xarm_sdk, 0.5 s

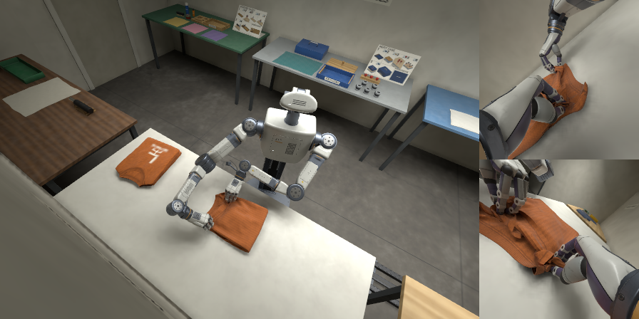R 589 -327 25, -3 31 -95, 0 95 31, 6, tips 17 36 124, 24 56 126, 5 57 126, -13 50 122, -27 52 110. L 405 -263 23, 32 -10 -94, -90 28 -33, 2, tips 14 -39 124, 22 -53 126, 4 -59 124, -13 -53 122, -27 -52 109. Base. Camera 1034 -132 1183, -63 -9 -77, -22 97 7
right.set_servo_cartesian([589.0, -327.2, 24.7, 162.1, -1.5, -179.4])
right.set_gripper_position(54)
right.move_thumb(17.2, 35.7, 124.0)
right.move_index(24.2, 56.5, 125.6)
right.move_middle(4.6, 57.0, 126.3)
right.move_ring(-12.5, 49.6, 121.8)
right.move_little(-27.4, 51.6, 109.5)
left.set_servo_cartesian([405.3, -263.0, 23.5, -160.6, 0.0, -107.0])
left.set_gripper_position(16)
left.move_thumb(13.5, -39.1, 123.7)
left.move_index(21.6, -52.6, 126.3)
left.move_middle(4.2, -59.3, 123.6)
left.move_ring(-12.7, -52.9, 122.4)
left.move_little(-27.1, -52.5, 109.3)
base.move(0.0, 0.0, 0.0)

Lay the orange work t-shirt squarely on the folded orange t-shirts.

right.set_servo_cartesian([589.1, -325.2, 33.4, 162.6, -1.5, -180.8])
right.set_gripper_position(0)
right.move_thumb(20.5, 73.6, 104.0)
right.move_index(19.7, 33.7, 115.6)
right.move_middle(4.5, 42.0, 119.2)
right.move_ring(-12.5, 47.6, 121.8)
right.move_little(-27.4, 49.6, 109.5)
left.set_servo_cartesian([406.8, -260.2, 32.9, -161.2, -0.2, -108.7])
left.set_gripper_position(3)
left.move_thumb(19.9, -75.1, 103.6)
left.move_index(18.6, -26.4, 113.3)
left.move_middle(4.5, -53.7, 121.4)
left.move_ring(-12.2, -50.0, 121.3)
left.move_little(-27.1, -52.4, 109.3)
base.move(0.1, 0.2, 0.0)
